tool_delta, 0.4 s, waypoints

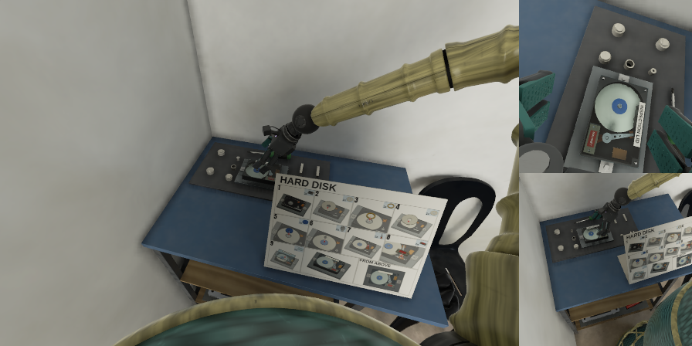R 11 556 616, -56 81 15, 26 0 96, 111. Base. Head -8 46. Camera 701, 0 72 70, 100 0 0

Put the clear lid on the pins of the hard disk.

R516464437501500500500 B500500500
